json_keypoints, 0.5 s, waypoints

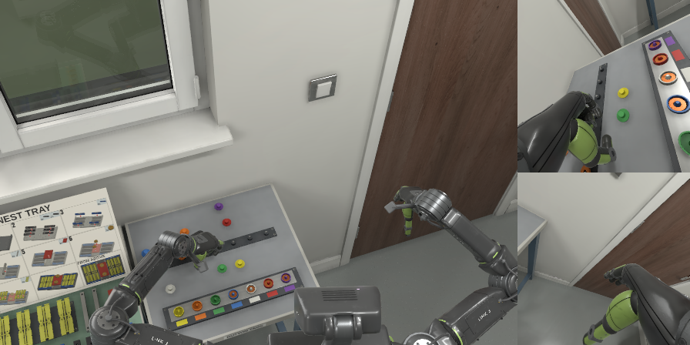R 452 -279 1039, 0 0 -100, 100 0 0, 96, tips 15 -12 123, 21 106 124, 4 106 125, -13 107 122, -28 104 102. L 463 283 840, -1 -1 -100, -66 75 0, 19, tips 17 -23 107, 17 -71 108, 7 -43 74, -10 -41 65, -21 -39 59. Base. Camera -444 207 2406, 62 -5 -78, -8 -100 0
{"right": {"points": [452.0, -279.4, 1158.7, 393.8, -279.3, 1038.8, 509.8, -279.4, 1038.6], "thumb": [15.0, -12.0, 123.1], "index": [21.1, 105.7, 124.2], "middle": [4.0, 106.3, 125.3], "ring": [-12.5, 106.7, 121.6], "little": [-28.1, 104.4, 102.2]}, "left": {"points": [464.5, 284.2, 959.8, 450.2, 297.8, 839.8, 476.1, 268.2, 839.9], "thumb": [16.9, -22.9, 106.8], "index": [16.9, -71.0, 107.5], "middle": [6.5, -43.4, 73.7], "ring": [-10.2, -40.8, 64.6], "little": [-21.3, -38.7, 58.6]}, "base": [0.0, 0.0, 0.000]}

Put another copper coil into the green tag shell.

{"right": {"points": [452.1, -279.3, 1158.7, 393.8, -279.1, 1038.8, 509.8, -279.2, 1038.5]}, "left": {"points": [513.4, 315.4, 939.8, 497.8, 327.3, 819.8, 527.7, 302.2, 819.8], "thumb": [16.9, -22.2, 106.4], "middle": [6.6, -43.4, 73.8], "ring": [-10.2, -39.8, 65.6], "little": [-20.5, -38.6, 58.5]}}
